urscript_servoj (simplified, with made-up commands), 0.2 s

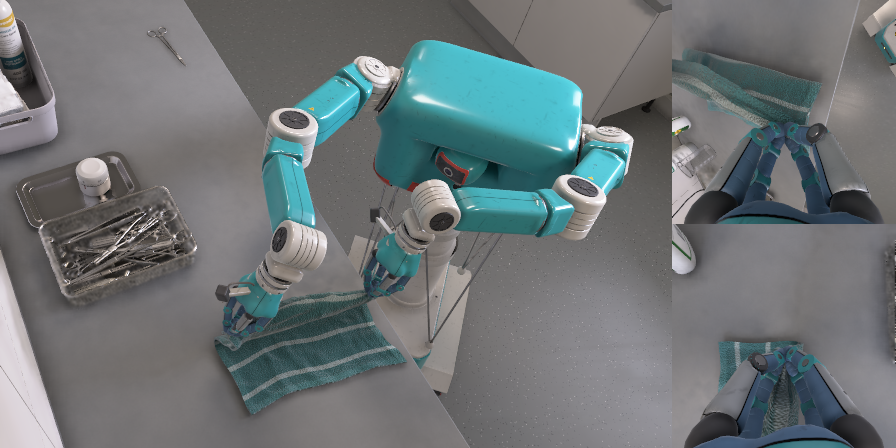R joints 101 43 -73 47 -112 90 21, 699 -341 1004, 37 -36 -86, -93 -11 -36, 0, tips 0 -3 123, 5 0 126, 0 9 124, -8 0 123. L joints 117 11 -73 50 -83 79 -111, 543 -128 1016, 29 -25 -93, -96 -9 -27, 0, tips 0 8 123, 5 0 125, 0 -6 125, -10 0 123. Torso joints 319. Camera 1190 -159 2030, -60 -6 -80, -27 95 13
right: servoj([1.7686, 0.7489, -1.2786, 0.8127, -1.9532, 1.5658, 0.3643])
right: rq_move(255)
right: set_thumb([0.000, -0.003, 0.123])
right: set_index([0.005, 0.000, 0.126])
right: set_middle([0.000, 0.009, 0.124])
right: set_ring([-0.008, 0.000, 0.123])
left: servoj([2.0353, 0.1860, -1.2655, 0.8715, -1.4528, 1.3814, -1.9388])
left: rq_move(254)
left: set_thumb([0.000, 0.008, 0.123])
left: set_index([0.005, 0.000, 0.125])
left: set_middle([0.000, -0.006, 0.125])
left: set_ring([-0.010, 0.000, 0.123])
set_torso([0.319])

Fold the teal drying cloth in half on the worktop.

right: servoj([1.7568, 0.6889, -1.2873, 0.7414, -1.9661, 1.5274, 0.3621])
right: set_thumb([0.000, 0.025, 0.099])
right: set_index([-0.036, 0.000, 0.084])
right: set_middle([0.000, -0.030, 0.087])
right: set_ring([0.030, 0.000, 0.087])
left: servoj([2.0124, 0.1727, -1.2763, 0.8209, -1.4463, 1.4002, -1.9901])
left: rq_move(255)
left: set_thumb([0.000, -0.020, 0.101])
left: set_index([-0.032, 0.000, 0.085])
left: set_middle([0.000, 0.033, 0.084])
left: set_ring([0.028, 0.000, 0.089])
